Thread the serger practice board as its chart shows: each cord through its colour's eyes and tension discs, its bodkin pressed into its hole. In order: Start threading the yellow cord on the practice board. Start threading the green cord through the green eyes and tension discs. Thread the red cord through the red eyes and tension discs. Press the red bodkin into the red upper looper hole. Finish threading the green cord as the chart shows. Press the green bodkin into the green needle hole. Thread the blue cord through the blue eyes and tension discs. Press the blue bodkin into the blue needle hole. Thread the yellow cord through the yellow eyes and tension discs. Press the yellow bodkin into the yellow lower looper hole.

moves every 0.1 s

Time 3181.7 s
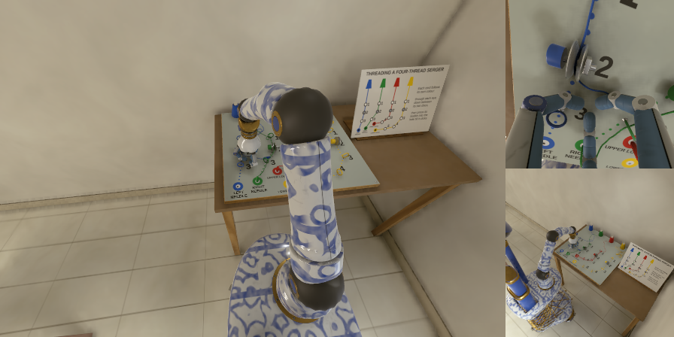C551 R497652377500600500599500489019t500483632i515509633m485508632e519549311 E494551

hold
R500500500
hold
hold
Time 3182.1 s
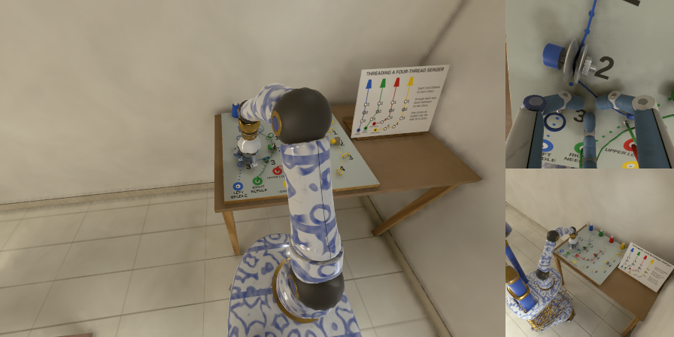C551 R497653377500600500599500489019t500483632i515509633m485508632e519549311 E494551

hold
hold
hold
hold
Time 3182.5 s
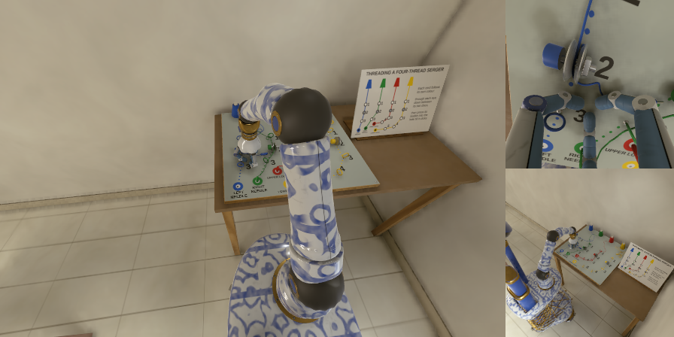C551 R497653377500600500599500489019t500483632i515509633m485508632e519549311 E494551

hold
hold
hold
hold
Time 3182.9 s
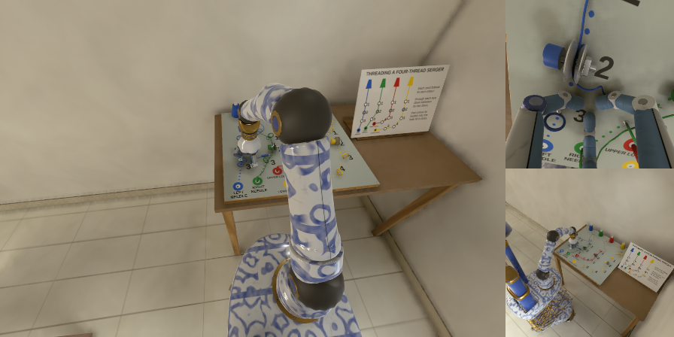C551 R497653377500600500599500489019t500483632i515509633m485508632e519549311 E494551

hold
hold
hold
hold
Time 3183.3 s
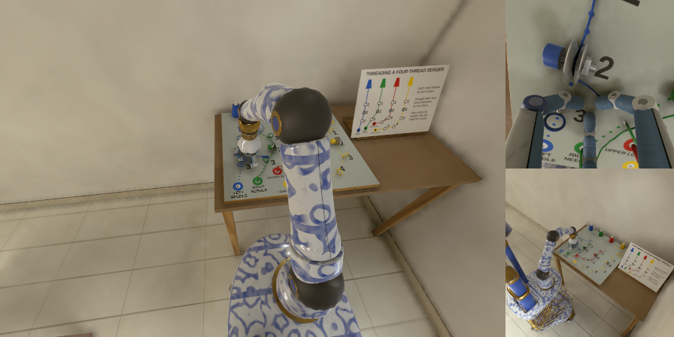C551 R497653377500600500599500489019t500483632i515509633m485508632e519549311 E494551

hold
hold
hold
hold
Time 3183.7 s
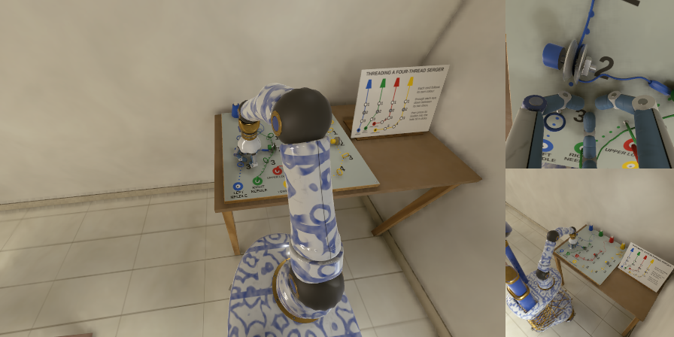C551 R497653377500600500599500489019t500483632i515509633m485508632e519549311 E494551

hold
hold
R501494500
R502488502
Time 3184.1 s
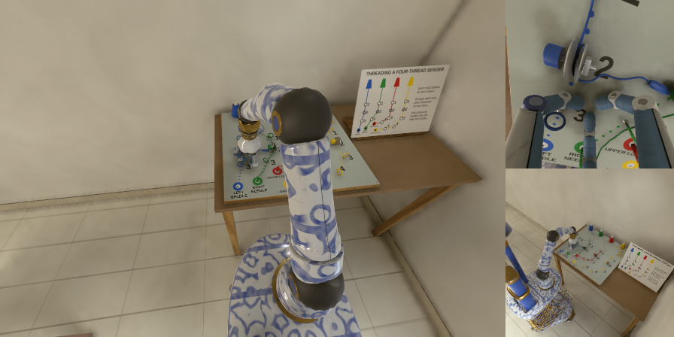C551 R497652377500600500599500489019t500483632i515509633m485508632e520548311 E494551

R506484505
R509482507
R512483510
R513486512
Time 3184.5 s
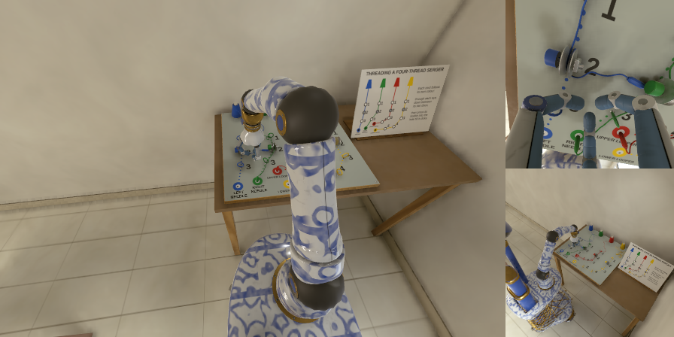C551 R501645380500600500599500489019t500483632i515509633m485508632e521547310 E494551

R512490511
R510493508
R506496505
hold
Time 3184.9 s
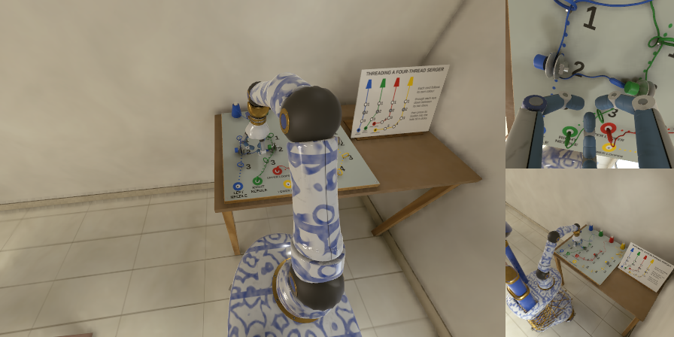C551 R505641384500600500599500489019t500483632i515509633m485508632e523548311 E494551

hold
hold
R501499505500498505500
R503498510500497511500
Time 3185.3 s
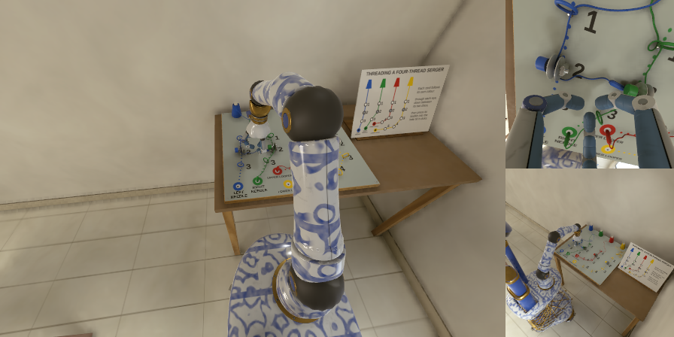C551 R505641386495600500599505491019t500483632i515509633m485508632e524548312 E494551

R505500513500496515500
R505503515500496516500t500499500m499501500
R505505516501496516500
R505506516501496516500
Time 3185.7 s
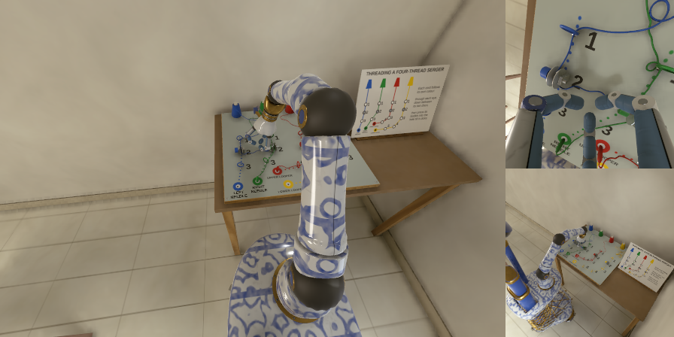C551 R506643392472596499596528497020t500482632i515509633m484509632e532552317 E494551

R505506514501496516500
R505506514502497515500
R503503509502498509500
R501501503
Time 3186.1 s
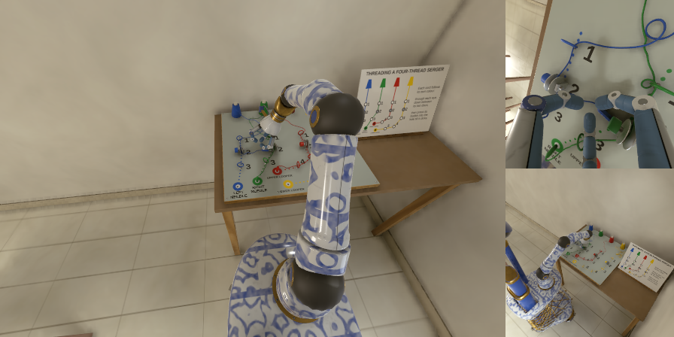C551 R507645397457590499590543502020t500482632i515509633m484509632e540557322 E494551

R500500500500500501500
hold
hold
hold
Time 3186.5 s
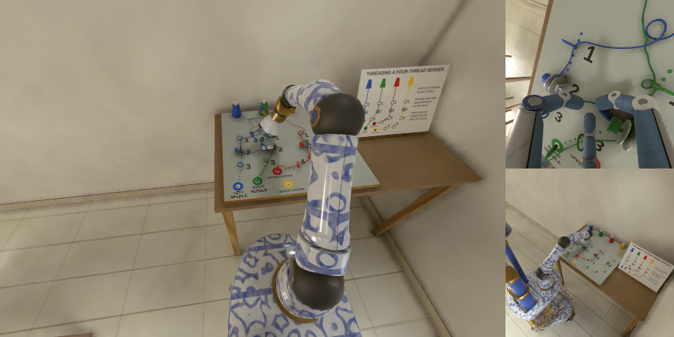C551 R508645397456590499590544501020t500482632i515509633m484509632e540557322 E494551

R503504496
R506508493500499500500
R507511493
R508513494
